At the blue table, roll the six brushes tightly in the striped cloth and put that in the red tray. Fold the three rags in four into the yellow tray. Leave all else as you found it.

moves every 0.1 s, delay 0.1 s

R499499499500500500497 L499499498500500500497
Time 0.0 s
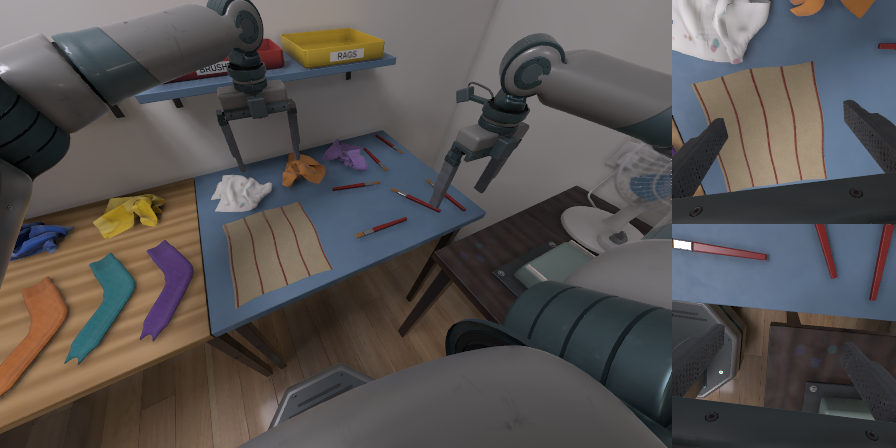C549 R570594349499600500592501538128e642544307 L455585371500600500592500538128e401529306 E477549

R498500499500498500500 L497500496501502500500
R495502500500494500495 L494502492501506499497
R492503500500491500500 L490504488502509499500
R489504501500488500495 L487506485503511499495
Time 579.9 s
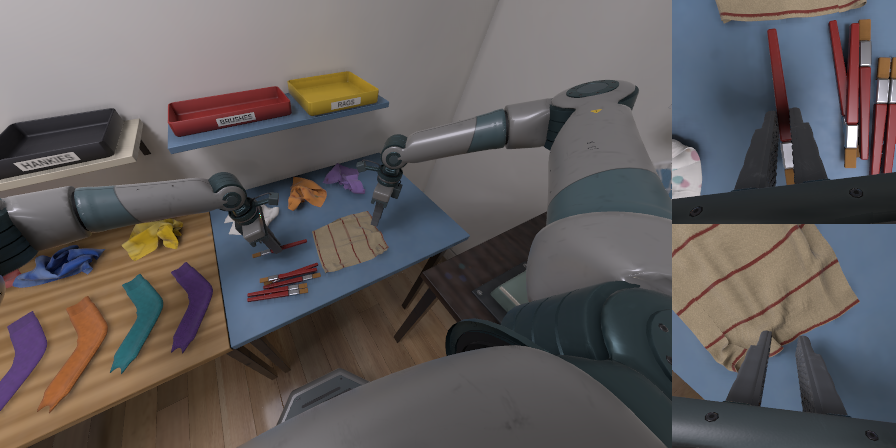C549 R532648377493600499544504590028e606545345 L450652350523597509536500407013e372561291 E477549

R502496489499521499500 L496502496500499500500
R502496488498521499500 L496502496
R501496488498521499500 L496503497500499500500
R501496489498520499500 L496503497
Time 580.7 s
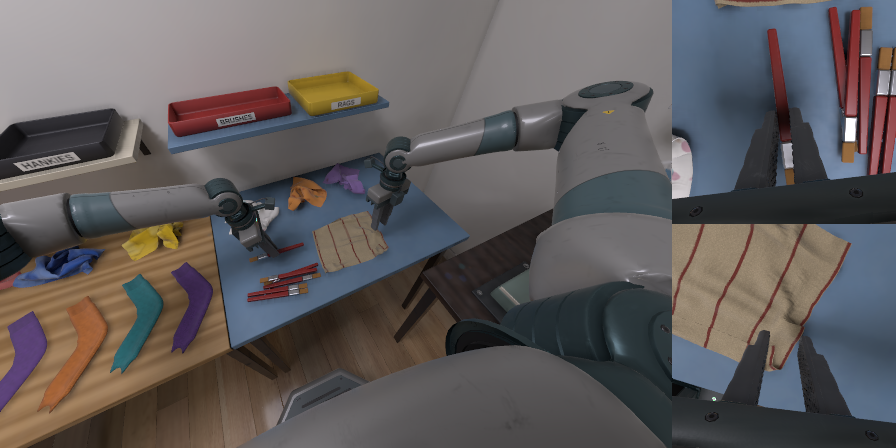C549 R533647370495600499583505556034e609545343 L447654348522597509538500407013e370563289 E477549

R501498489499512499500 L498504497
R501498489500510499500 L498504497
R501498488500507499500 L498504498
R502498488500504500504 L497504498
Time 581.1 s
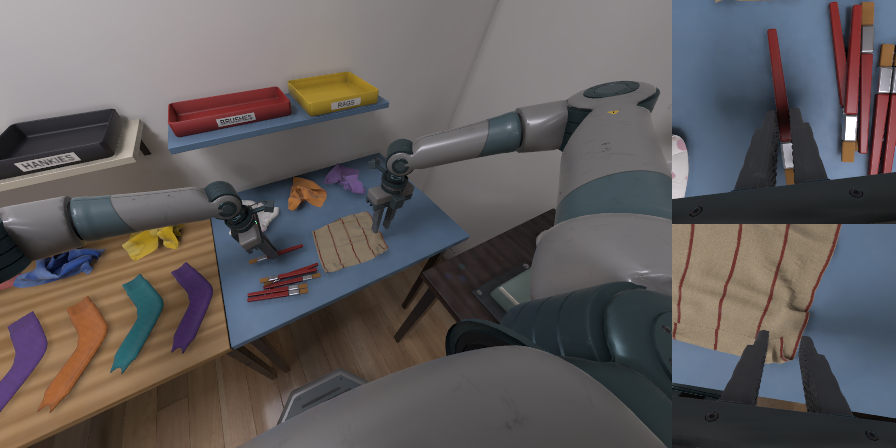C549 R534646366495600499591505542034e610545342 L446656348522597509538500408013e370564289 E477549

R502500488500502499500 L497505498
R502502487 L497506498e500501500
R501505486501500498500 L498508498
R502507486501500497500 L498508498
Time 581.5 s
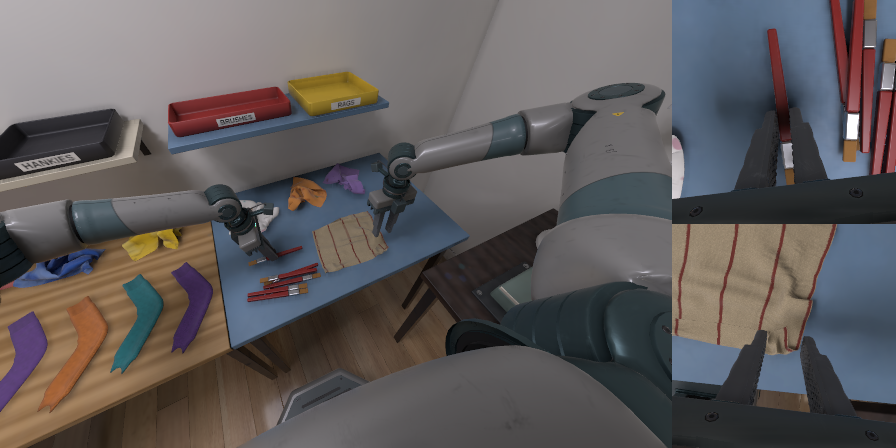C549 R534646362496600499592504538038e612545341 L445658347522597509538500408013e369565289 E477549

R502507487501500497500 L499508498
R502506489501500497503 L499507498
L499504499
R500501496
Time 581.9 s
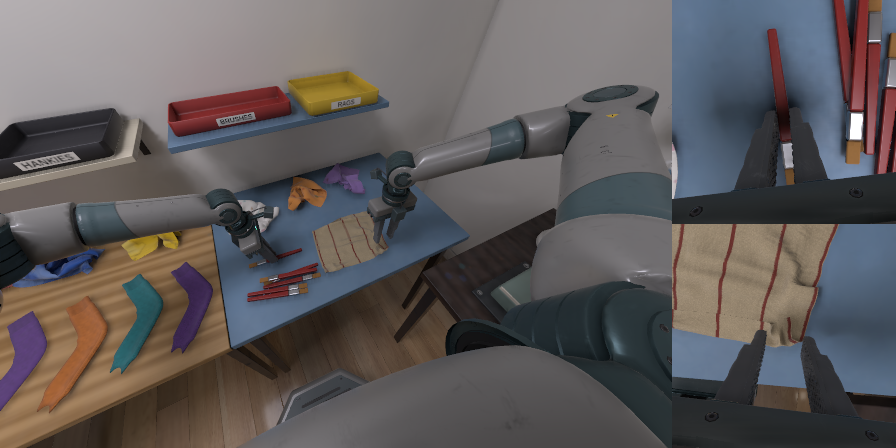C549 R535649358499600500592501538041e611546342 L445661347522597509538500408013e370566289 E477549

hold
hold
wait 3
L500499499500500500517
hold
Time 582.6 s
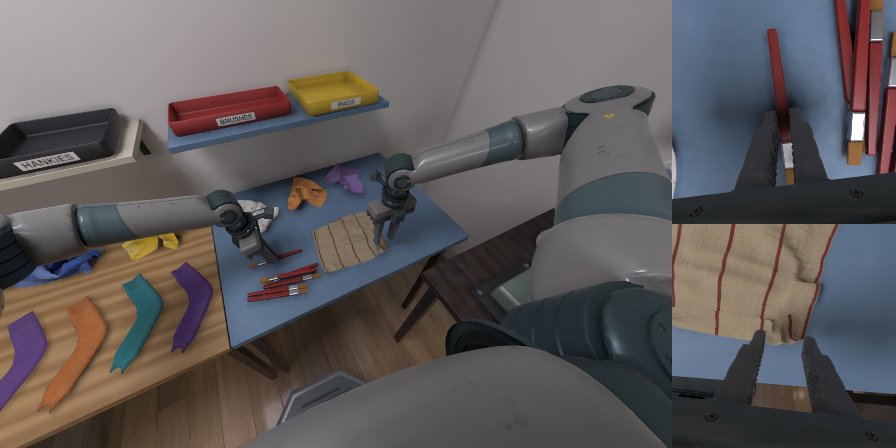C549 R535649357500600500592500538041e611546342 L445662347522597509538500408013e370566289 E477549

hold
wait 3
L500489498
L500479497
L501473497500500501500
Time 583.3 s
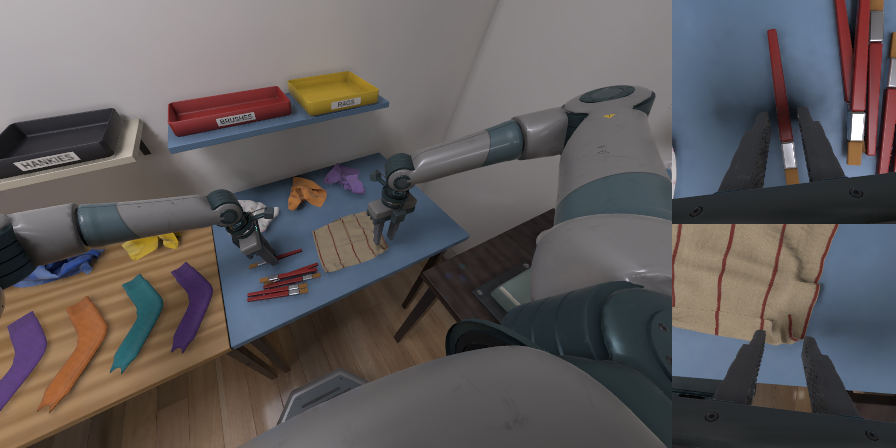C549 R535649357500600500592500538041e611546342 L445661347522597509538500408030e370566289 E477549

L501474497500499501503
L502481497499499502500
L502488498499498501500
L503493497498496501500
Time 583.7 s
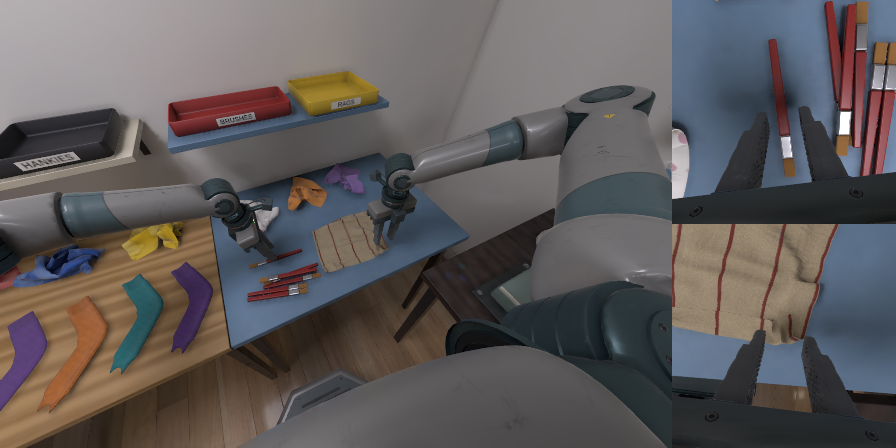C549 R535649357500600500592500538041e611546342 L446652346521597509539500408033e369560289 E477549

L504495497498493501500
L505495497498491501500
L506495497498489501500
L506495497498487500500e507495506
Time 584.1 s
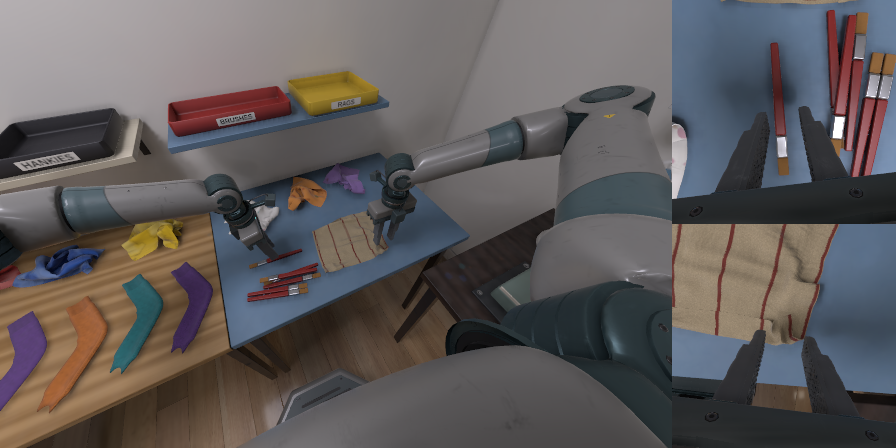C549 R535649357500600500592500538041e611546342 L447650346519598508546498411033e370559290 E477549

L507495497497486500503
L507496498497484500500
L508496498497482500500
L509496498497481500500
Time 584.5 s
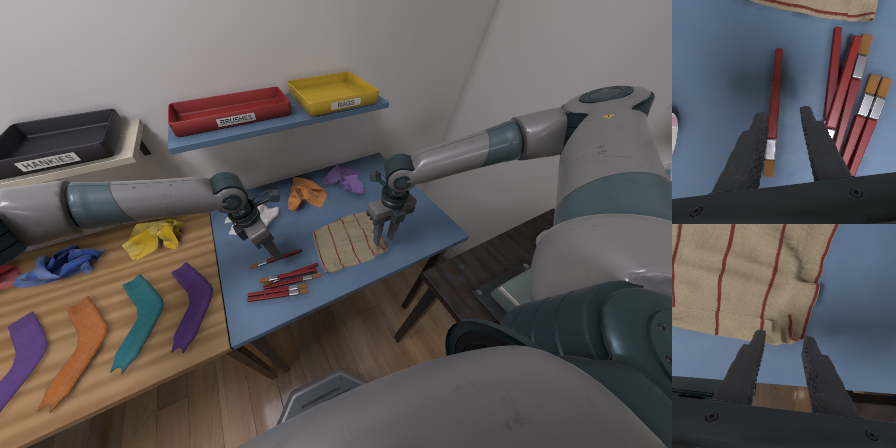C549 R535650357500600500592500538041e610546342 L450649345517598508560496420036e372557292 E477549

L510496498497480500500
L511496498496479500500
L511497497496478500500
L512497497496478500500
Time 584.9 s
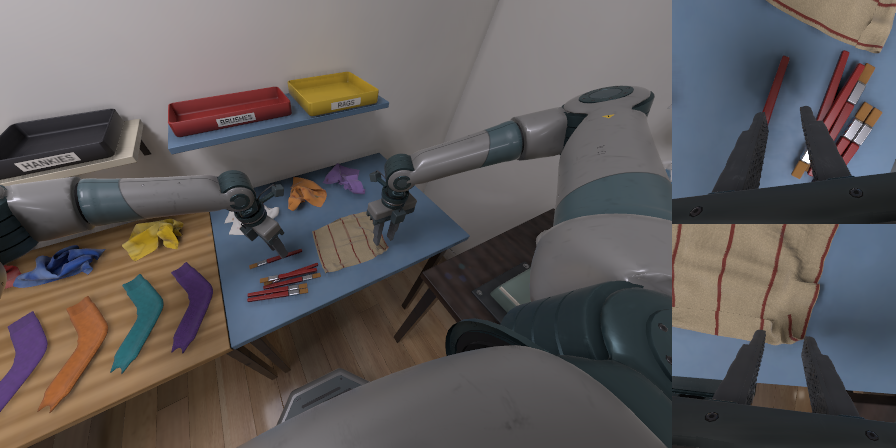C549 R535650357500600500592500538041e610546342 L453648345515599508578493438036e375557294 E477549

L513497498497478500500e513500509
Re500504500 L513497498497477500500e514499509
L514497498497477500503e515499510
L514498498497477500500e514500509
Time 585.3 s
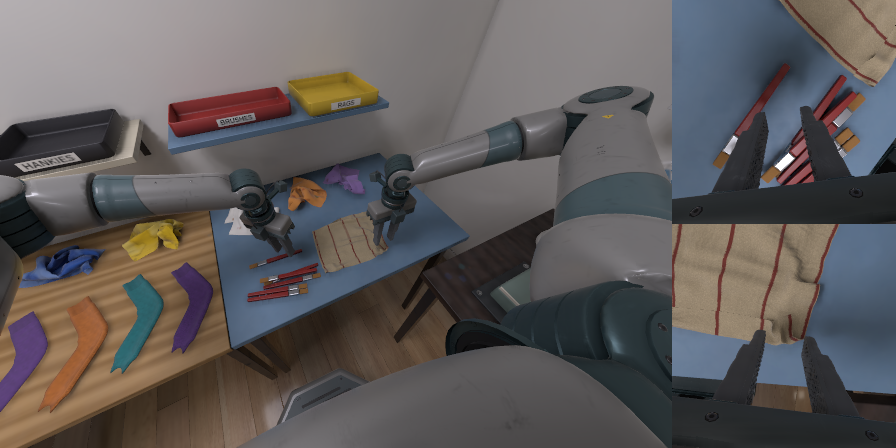C549 R535650357500600500592500538041e610547342 L458647345513599507592491463036e380557297 E477549

L515497498497478500500
L515497498497479500500
L515498497497479500500
L516498497497480500500
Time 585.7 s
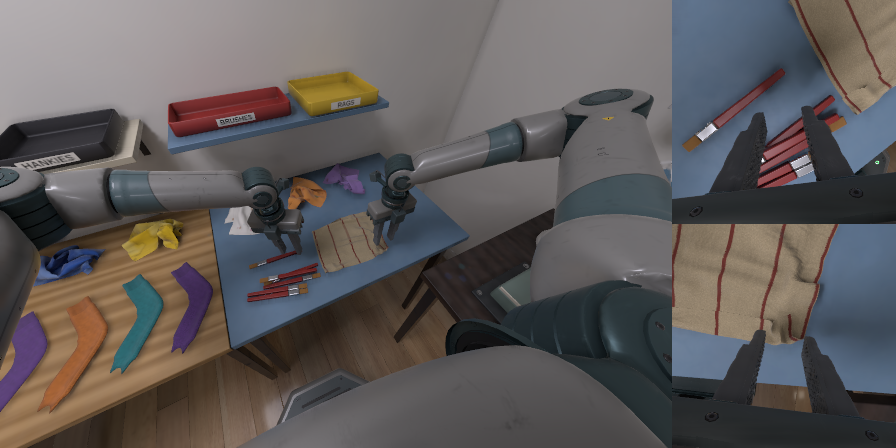C549 R535650357500600500592500538041e611547342 L463647344510599506599490491039e384556300 E477549

L517498497497481500500
L517498497497483500500
L517499497497484500500
L518499497498486500500e518498509
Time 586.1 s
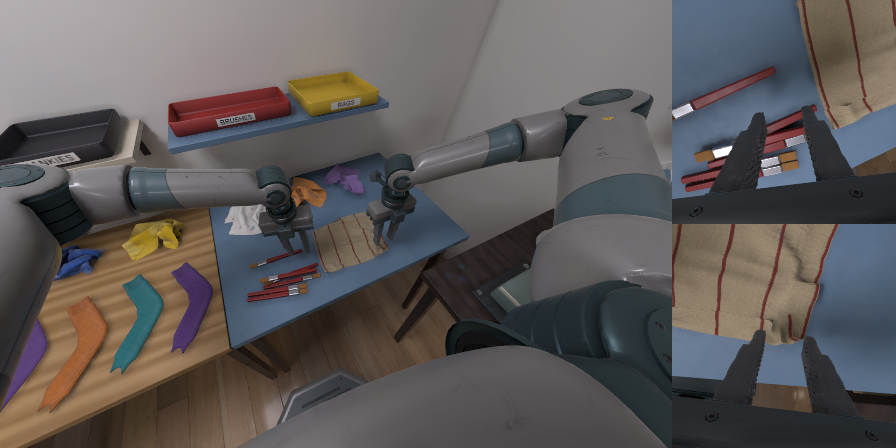C549 R535650357500600500592500538041e611547342 L469646344509600505598491515039e390557303 E477549

L518499497498487501500e519498509
L519498497498489501500
L519498497498491502500
L519499497499494502500
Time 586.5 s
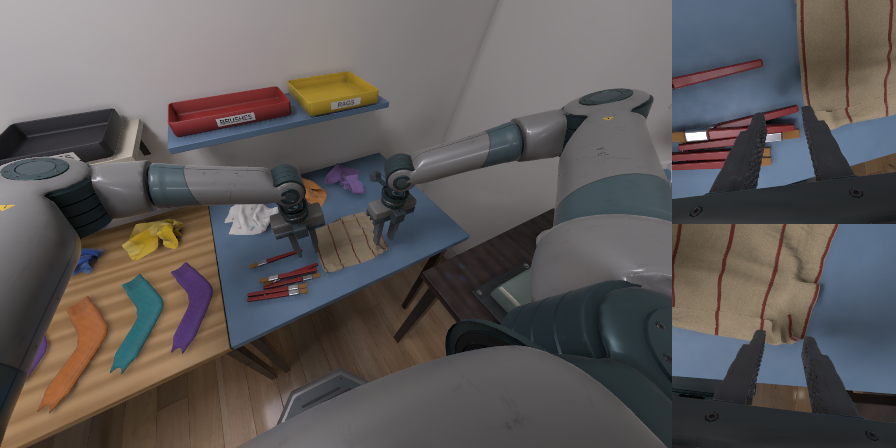C549 R535650357500600500592500538041e611547342 L476646343507600503594492532039e396557306 E477549

L520500497499496502500
L524502496499498502500
L528505495499499503500
L529508494499500504500
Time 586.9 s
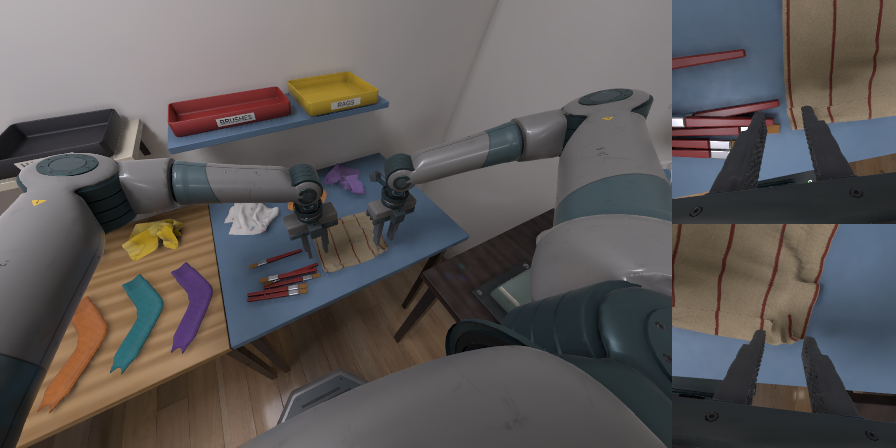C549 R535650357500600500592500538041e611547342 L484646342504600502592495538039e405557310 E477549

L527509495499500503500
L517506496
L507502498500500501500
hold
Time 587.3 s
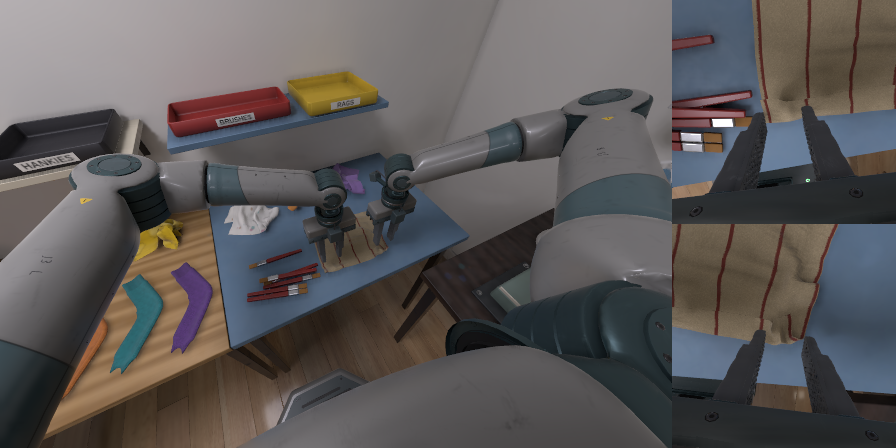C549 R535650357500600500592500538041e610547342 L493649341500600500592500538039e415560312 E477549

hold
hold
R499499499500496500500 L500500499500504500500
R498500499500492500497 L500500500500508499497
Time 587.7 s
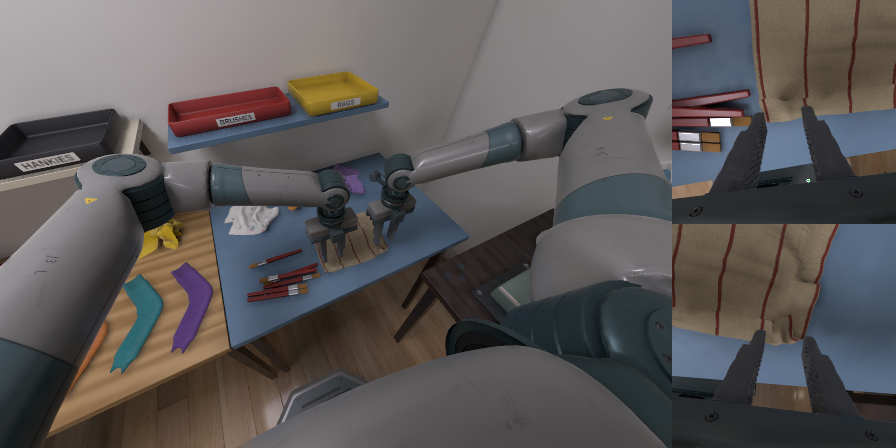C549 R535650357500600500592500538041e610547342 L494650341500600500592500538039e417560313 E477549

R497500499500489500500 L500500500500511499500
R497500499500487500500 L500500500500513499500
R497500499499485500500 L500500500500515499500e503498501
R497500499499484500496 L501500500500516499500
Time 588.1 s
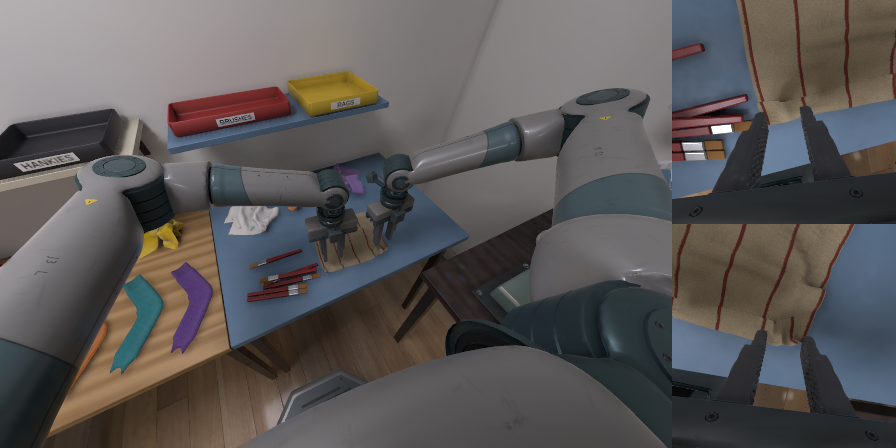C549 R534650357500600500587500549038e610547343 L494650341501600500596499527036e416560313 E477549

R496500499499482500500 L501499501500517499500
R495499499499481500500e492497505 L501500501500519499495
R495499499499480500500e492496505 L500500501500520499500
R495500499499479500496e492497505 L500500501500521499496
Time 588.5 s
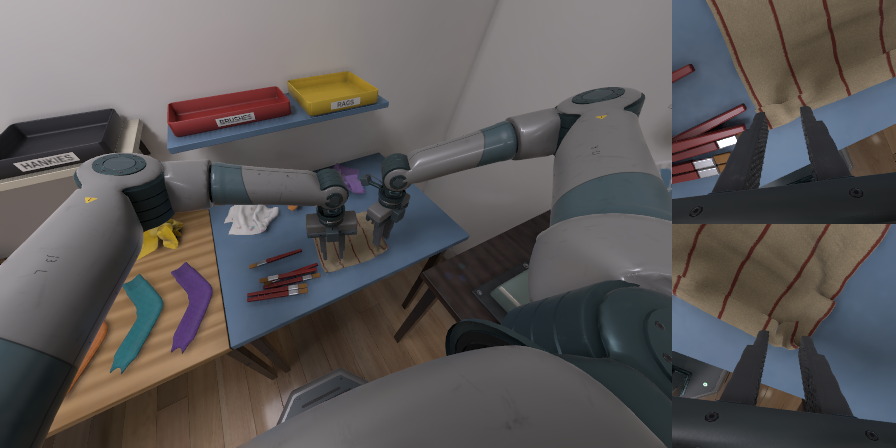C549 R533650357500600499574501567034e608547344 L494650342502600499600498506033e416559313 E477549

R496500499499479501500e495499503 L500500501500521500500
R496500499499478501500 L501500501500522500500
R495500499500478500500 L501500500500522499500
R495500499500477500496 L501500500500523499496
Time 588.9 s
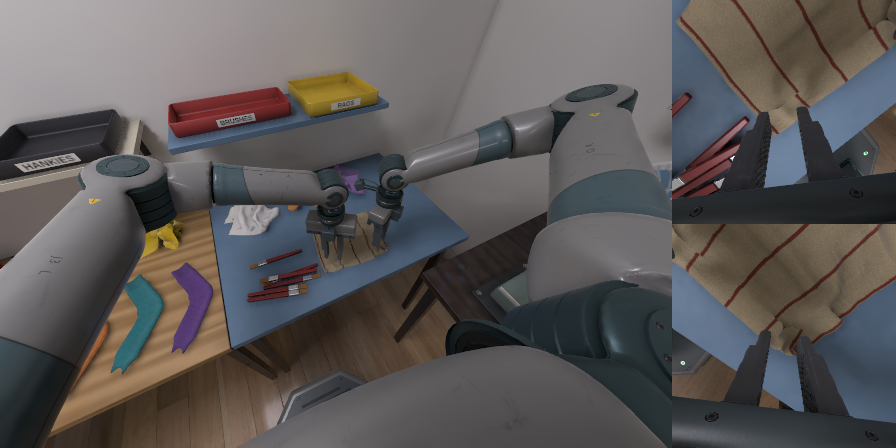C549 R532651358500600497554503584030e606547345 L494651343502600498598498479029e417560313 E477549

R494500499499477500500 L500501501500523499500
R495500499499477500497 L500501501499523499500
R495501499499478500500 L501501501499522499500
R496501499499479500500 L501500501500522499496
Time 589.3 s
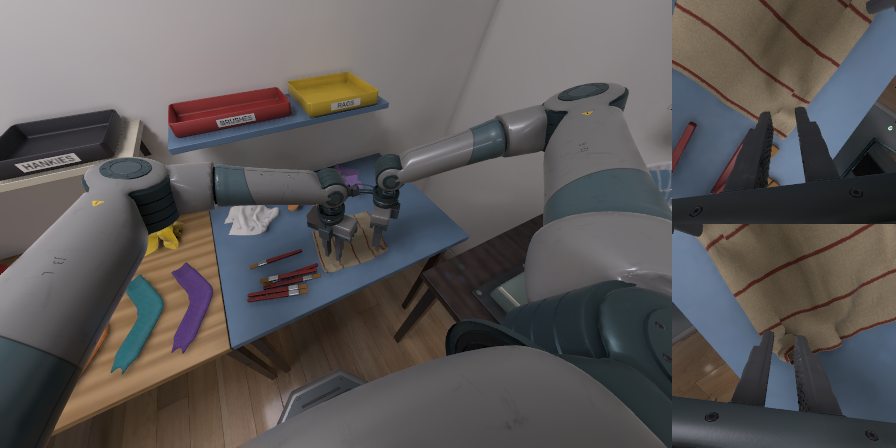C549 R530652358500600497527503596023e604547346 L495652343503600497587496452025e418561313 E477549

R496501499499479500500 L501500501500521499500
R495500499499479501496e497508502 L500501500500520499500
R495501499499480501500e497508502 L500501500500519499500
R496501499499482500500e495507503 L500501500500519499496
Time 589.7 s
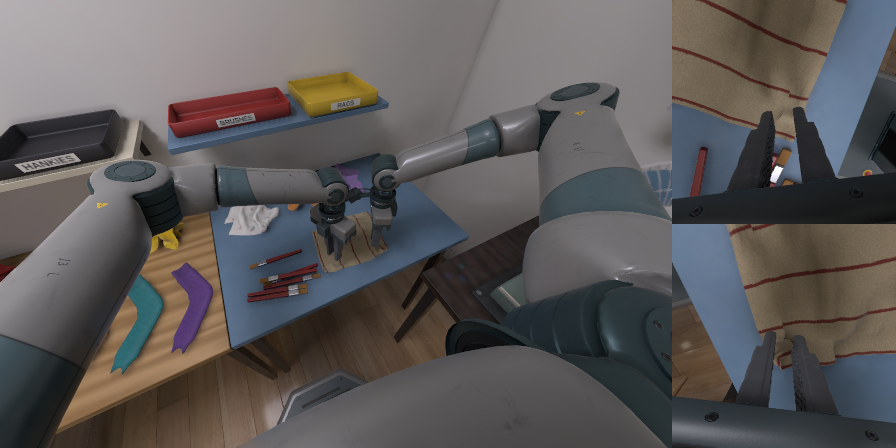C549 R528652358501600495501505600019e602547347 L495652344503600495571495430021e418562313 E477549

R497501499500483500500 L500501501500517499500
R496501499500484500497 L500502501500516499500
R497501499500486500500 L500502500500514500500
R497502499499488500500 L500502499500513500500
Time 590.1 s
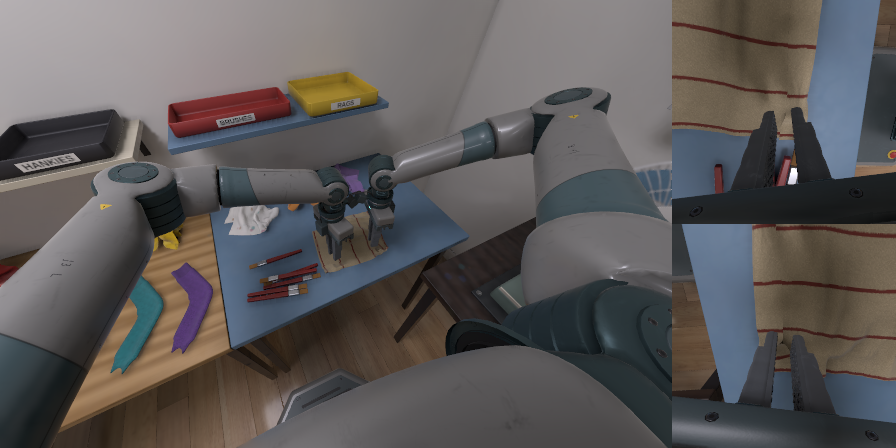C549 R527653358502600495478505597016e601549348 L495653345503600495554494416017e419563313 E477549

R498502499499490500500 L500502499500510500500
R498502499500492500500 L500502500500508499497
R498502499500494500500 L500502500500506499500
R499503499500496500500 L499503499500504500500e504500501
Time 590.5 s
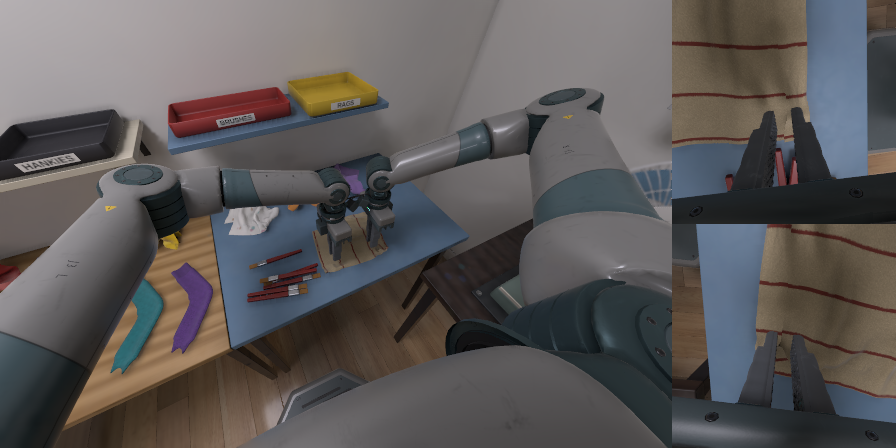C549 R526654358503600494465506594016e599549349 L496654345502600494542493409017e420564313 E477549

R499506499 L499506499
R500509499500499500497 L500509499
R500513499 L500513499
R499516499e494508504 L500517498
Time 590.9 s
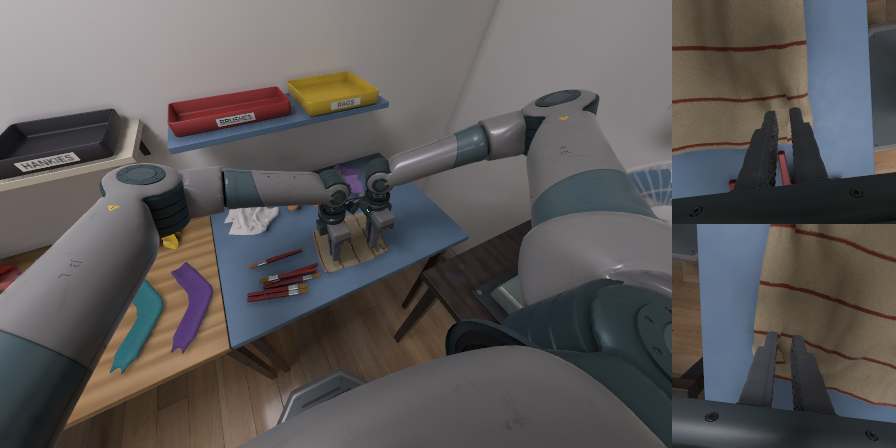C549 R526656358503600494462506592012e598550349 L496656345502600494538493408014e421564313 E477549

R499516499e493506503 L499516499
R499514499 L500514499
R500508498 L500508499
R500503498
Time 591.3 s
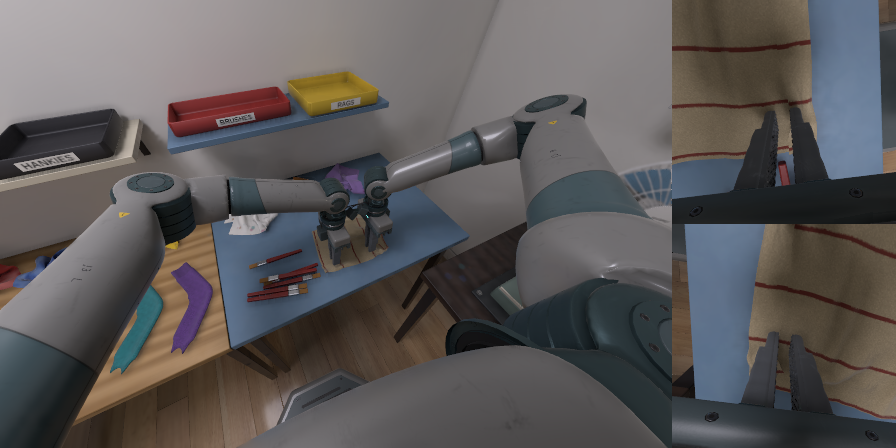C549 R526662358503600494462506592013e597553350 L496662345502600494538493408014e422568313 E477549

L499499499501500500497
L499499499501500500509
L499499499
R500500498500500500500
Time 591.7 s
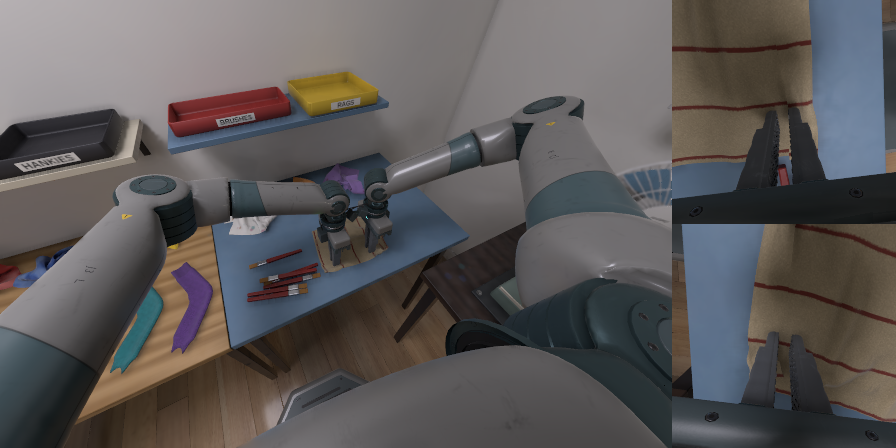C549 R526663358503600495462506592013e597553351 L496663345502600494538494408013e422569313 E477549

hold
hold
R500500498500500500504 L500499498500500500504
R500500497501500500508 L500499497501500500508
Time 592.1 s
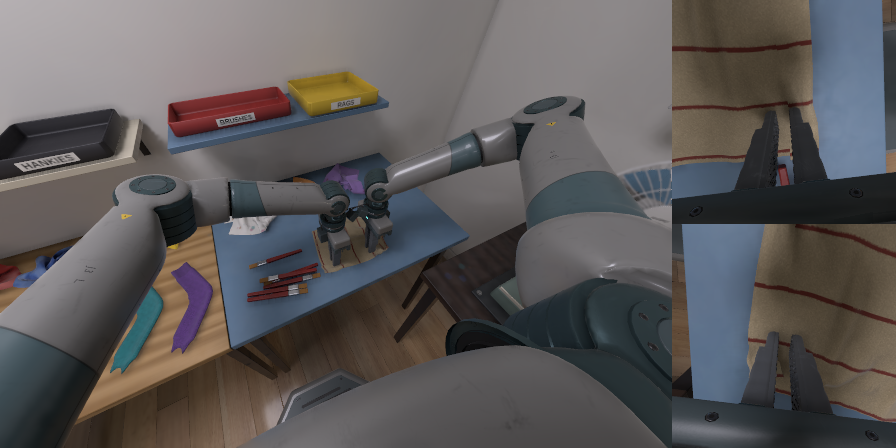C549 R526663358502600495462506592013e597553350 L496663345502600494538494408017e422569313 E477549

R501500496 L501499496
R501500496501500500504 L501499496501500500504
R501500496501500500500 L501499497501500500500
R501500496501500500504 L500499497501500500504
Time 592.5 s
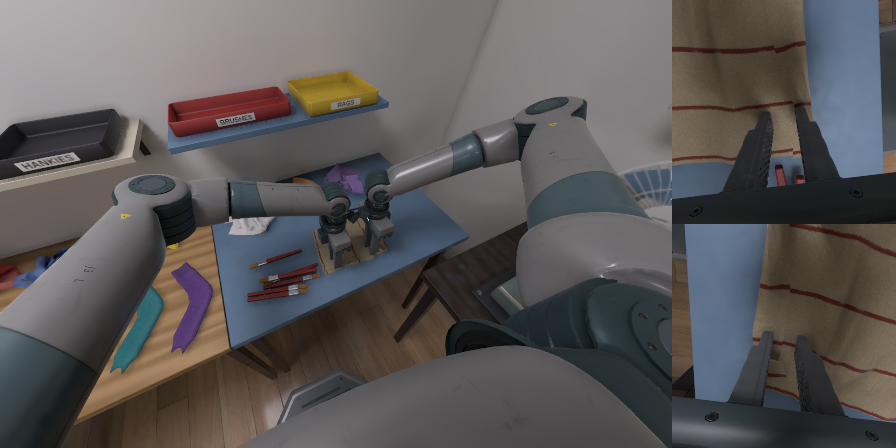C549 R526663357502600496461504592025e597553350 L496663344502600495538495408025e422569313 E477549

R501500496 L500499497
R501500496500500500504 L500499496501500501504
R501500496 L501499496
R501500496500500500504 L501499496501500500504
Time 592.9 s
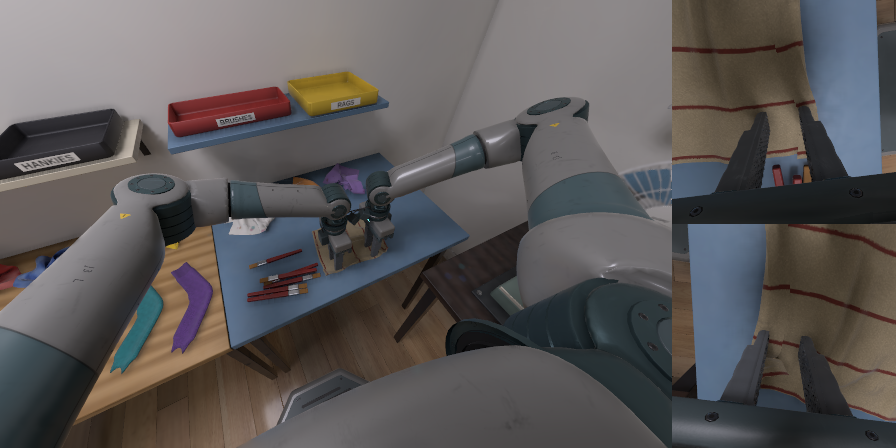C549 R527663356502600497461503592033e598553350 L496663343501600496538496408033e421569313 E477549

R501500496 L501499496
R501500496501500500504 L500499496500500500504
R501500496 L501499496
R501500496500500500504 L501499497500500500504
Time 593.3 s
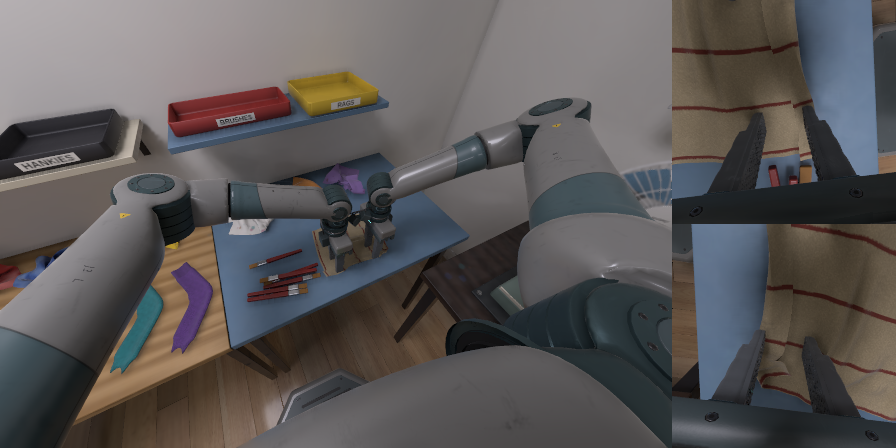C549 R527663356501600498461502592041e599554349 L497663342501600497538497408041e421568313 E477549

R501500496 L501499497501500500500
R501500496500501500504 L501499496501500500504
R501500495
R501500496500500500503 L500499496500500500504
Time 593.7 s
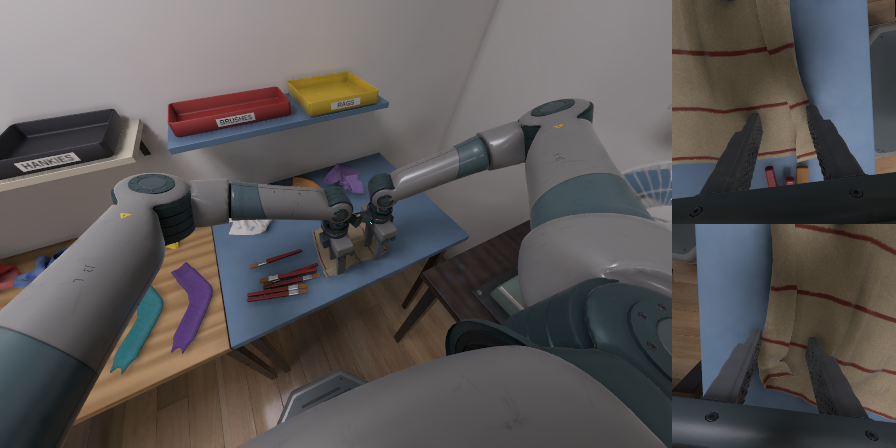C549 R527663355501600498462502592050e600554349 L497663341501600498538497408049e422568313 E477549

R501500496 L501499496
R501500496
hold
L500499498
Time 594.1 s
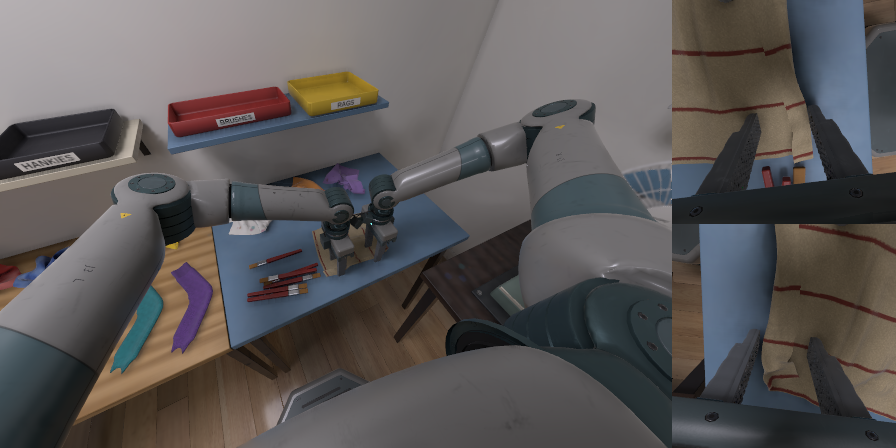C549 R528663354501600498462502592053e600554348 L498663341501600497538497408053e422568313 E477549

hold
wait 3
R500491498500500500500 L499490499501500500497
R501482499500500500497 L499481498
R501476500501500500500 L499476498
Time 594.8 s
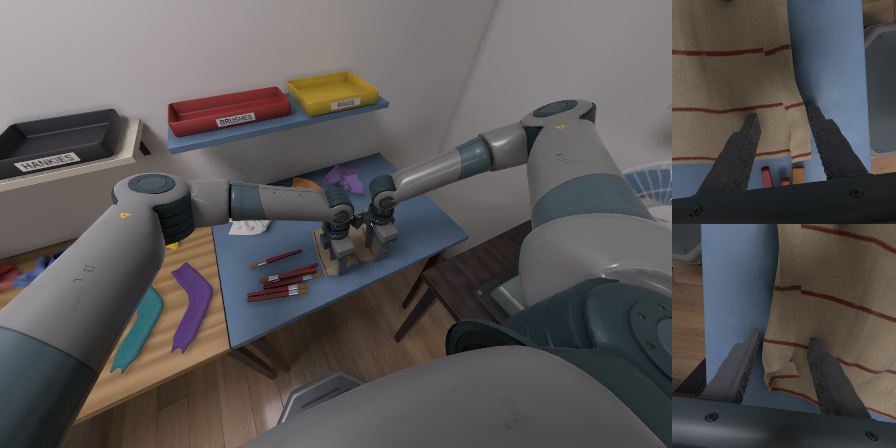C549 R528662353501600498462502592053e601554348 L498662340501600498538497408052e421568313 E477549

R501477499 L499478498
R501484499500501500500 L499485498500499501500
R501491499500502500500 L499491498500498500500
R502496499500505500500 L499496498500496500500e502495501
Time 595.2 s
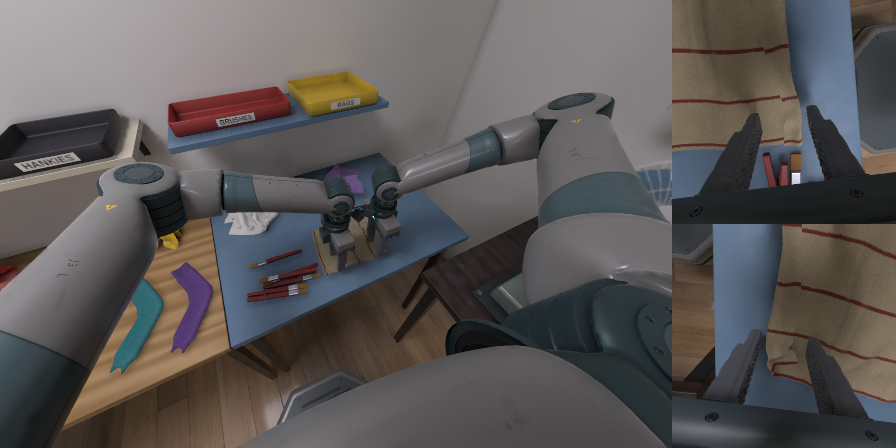C549 R528655354500600499462501592050e603550347 L497655340501600498539498408050e420563313 E477549

R502497499500507500500 L498497498500493500500e499497500
R502497499500509500500 L498497497500491500500
R503497499500511500500 L499497497500489500497
R503498499500513500500 L499498497500487500500
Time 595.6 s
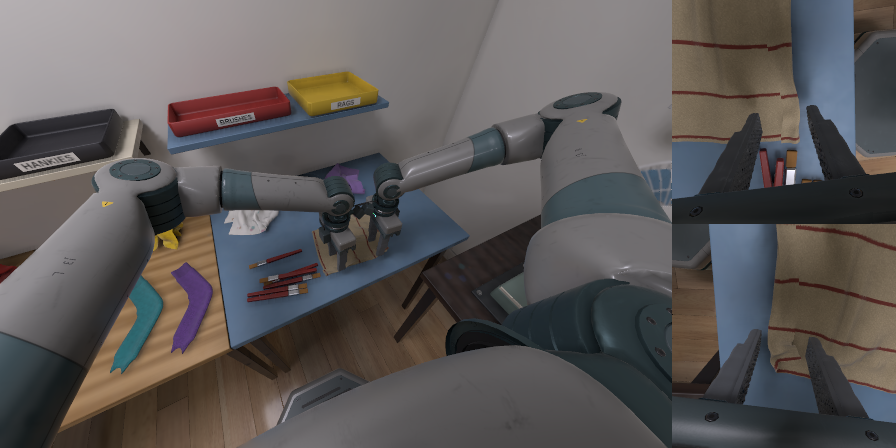C549 R529654354500600499469501595050e605550346 L497654340501600498546498411050e420562313 E477549

R503498499500515500500e501498499 L499498497500485500500
R503498499500516500500 L499498497500483500500
R503497499500518500497 L499498497500482500500
R503498499500519500500 L499498497500481499500
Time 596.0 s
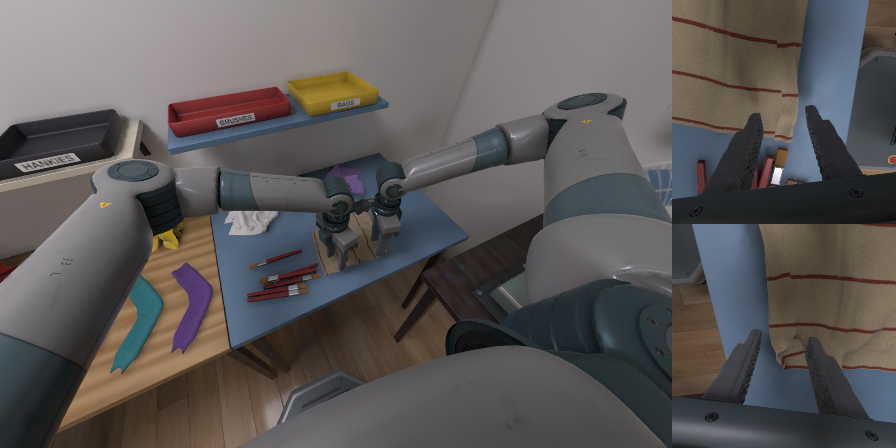C549 R530654354500600498486501599050e606550345 L497654339501600498561498421047e419562313 E477549

R503498499500520500500 L499498497500480499500
R503498499500521500500 L499498497500479500500
R503498498500522500500 L499498497500478500500e499499500
R503498498500523500500 L499498497500478500500
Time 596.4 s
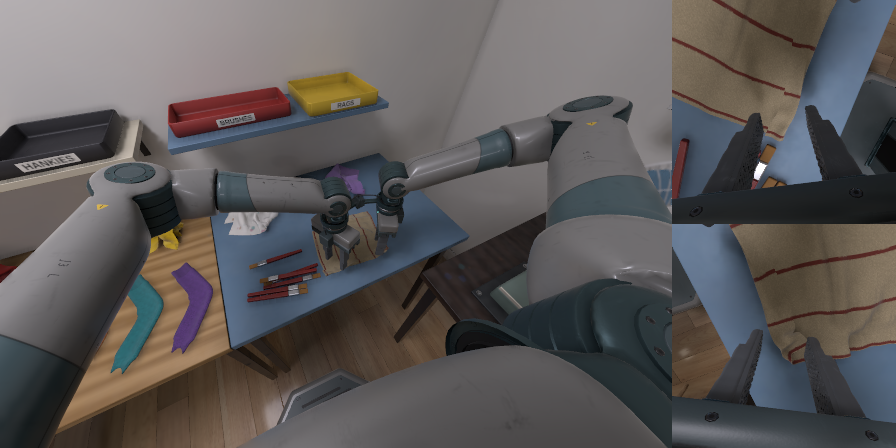C549 R532653354499600498512502599047e608551344 L497653338502600499579498438047e418563313 E477549

R504498498500523500500 L499498497500477500500
R504498499500523500500e504501497 L499498496500477499500
R503498499500523500500e503500498 L498498496500477499500
R503498499500522500500 L498498497500478499500
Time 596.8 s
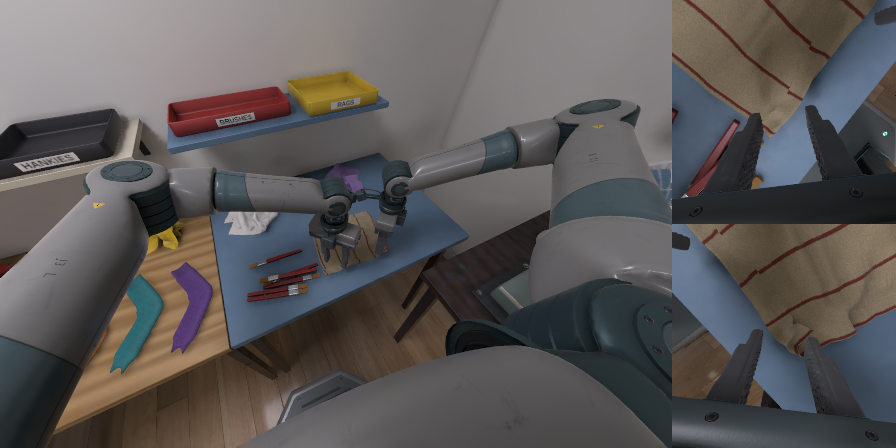C549 R533653354499600498540502592047e610551342 L496653338502600499593497463047e417562313 E477549

R503498498500522500500 L499498497500478500500
R503499498500522500500 L499499497500478500500
R503499498500521500500 L500499496500479500500
R503499499500520500500 L499499497500480500500
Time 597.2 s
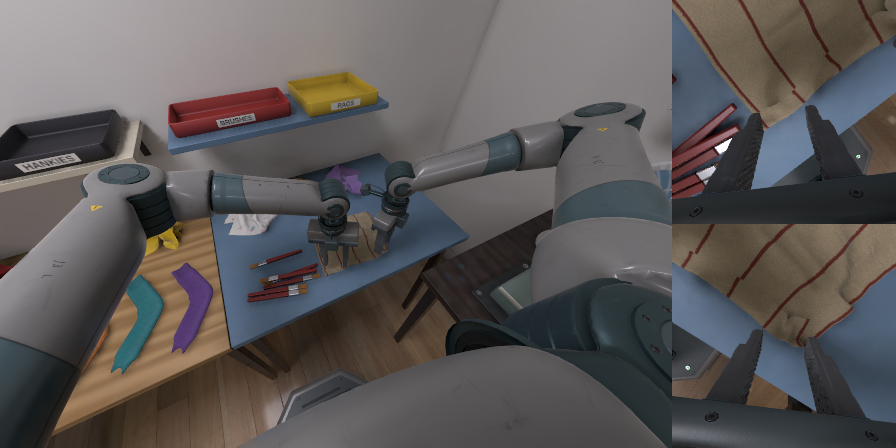C549 R535653354498600498564502577047e612552341 L496653337503600500600497491047e416563312 E477549

R502498499500519501500 L499499497500481500500
R502498499500518501500 L499499497500482500500e499499500
R502499498500516500500e502499499 L499499496500483500500
R502499498500515500500 L499499496500485500500
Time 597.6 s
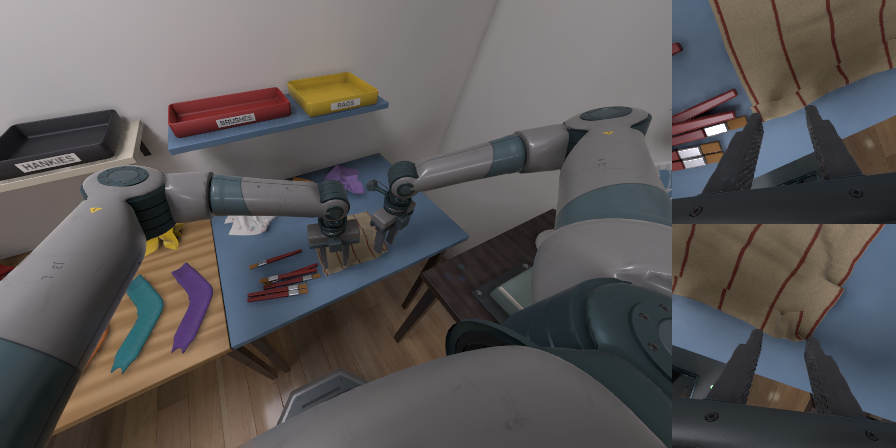C549 R536653354497600499581503559047e614553340 L496653336503600501599497515047e415564312 E477549

R501498499500513500500 L500499497500487499500
R501499499500511500500 L499499497500490499500
R501499499500509500500 L500499497500491500500
R501499499500506500500 L500499497500494500500
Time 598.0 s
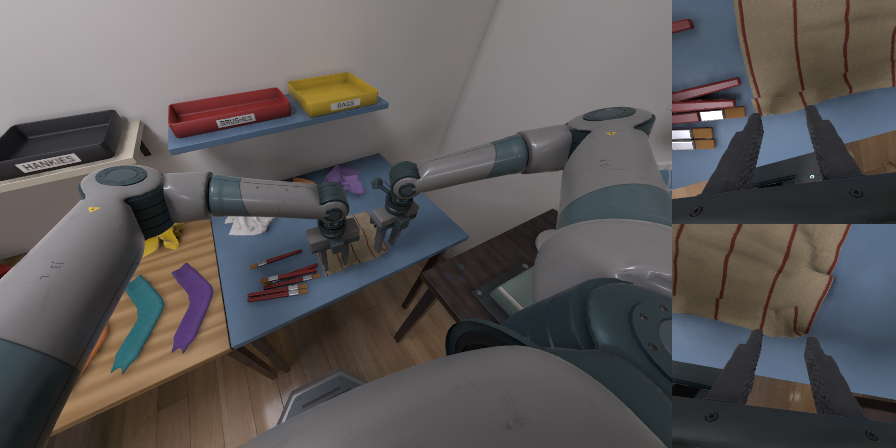C549 R536653354497600499590503544047e615553339 L496653336503600501595496532047e414564312 E477549

R500500498500504500500 L500500497500496500500
R497505497501502498500 L501505498499498502500
R494510496502501497500 L501510499499499503500
R494509497502500497500 L501509499499500503500
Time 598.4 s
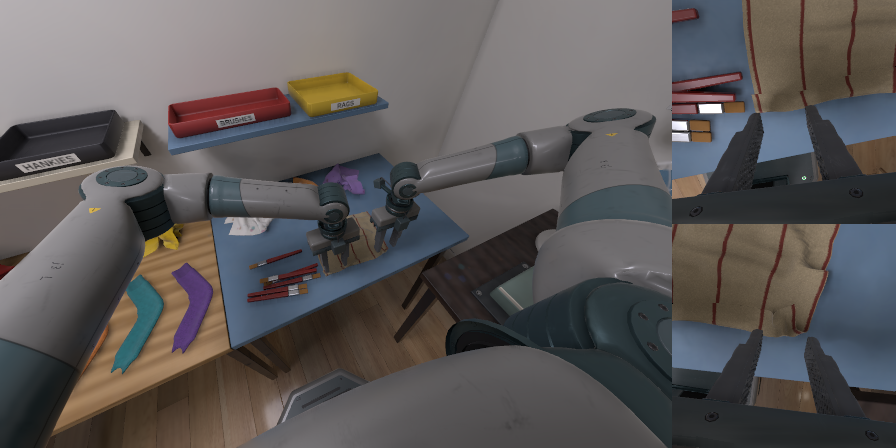C549 R536654353497600499592503538047e615554339 L496653335503600501592497538047e415564312 E477549

L500504499
L500500499
hold
hold
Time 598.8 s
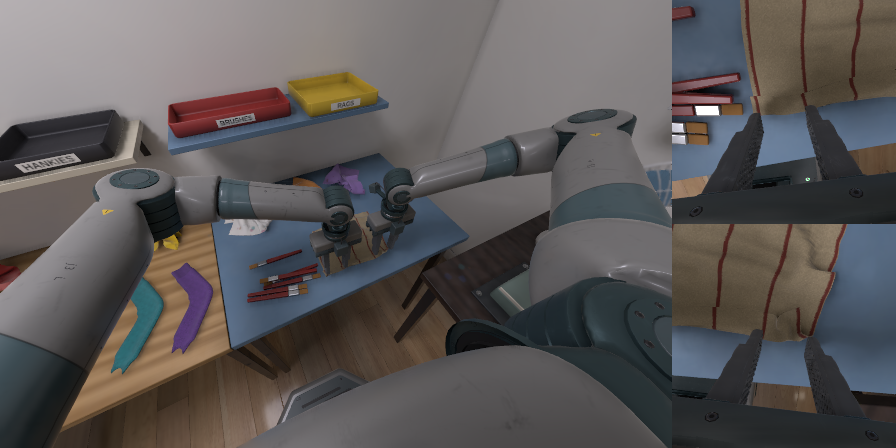C549 R535656353500600501592500538047e612555341 L496656335500600500592500538047e418566312 E477549

R499504500 L500504500
R498509501 L500509500
R497513502 L500513500
R497514502 L500515501
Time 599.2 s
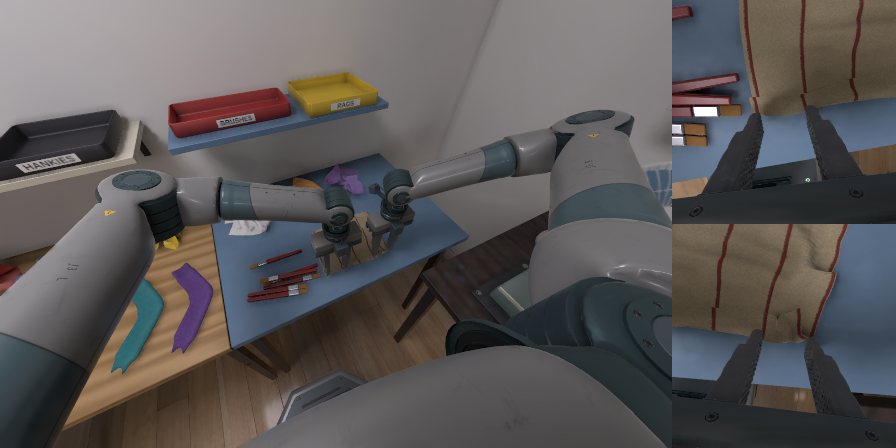C549 R535658353500600501592500538047e611556342 L497657335500600500592500538047e418567312 E477549

R497514502 L499514501
R498512502 L499512500
Re494500504 L500507500500500500497
R499502499500500500497 L500503499500500500496
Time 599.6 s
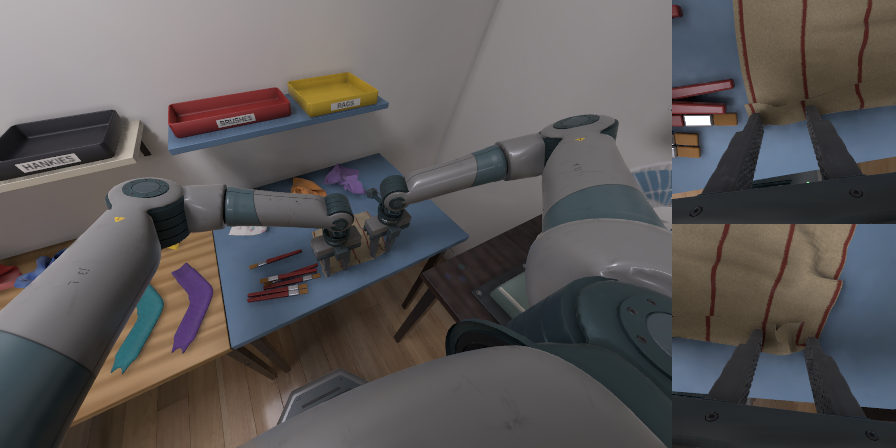C549 R534663354500600501592500538047e609558343 L496663336500600500592500538047e419570312 E477549

R499500499500500500490 L500500499500500500509
hold
R500500499500500500509
hold
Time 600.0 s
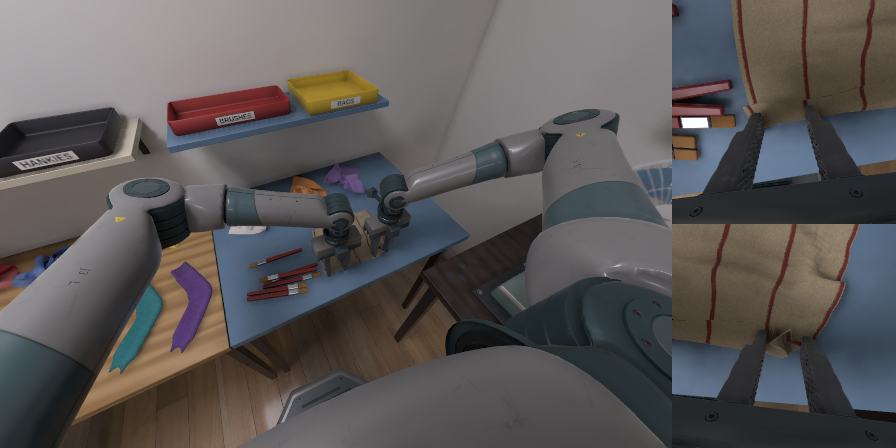C549 R534662355500600501592500538037e608556344 L497662336500600500592500538046e419570312 E477549

hold
hold
R500500499500500499496 L499499499501500500495
L500499499e501497500
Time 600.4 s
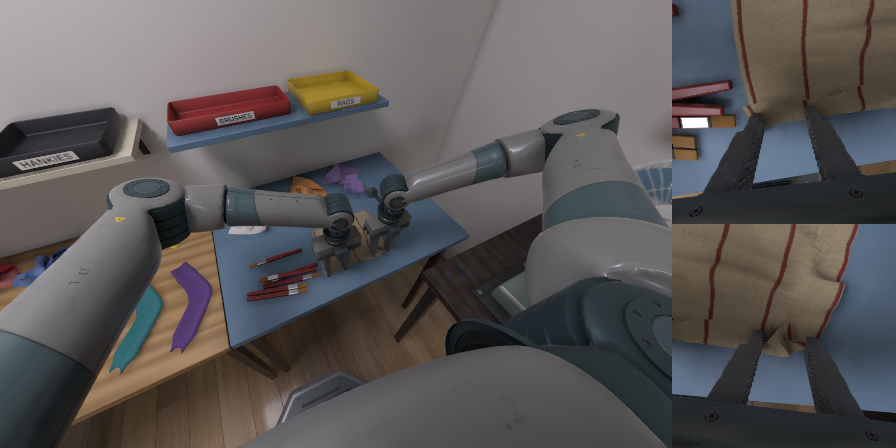C549 R534662355499600501592500538044e608556344 L497662336500600500592500538046e419570312 E477549

hold
hold
hold
hold
R500501498500500500496 L500499499500500500497
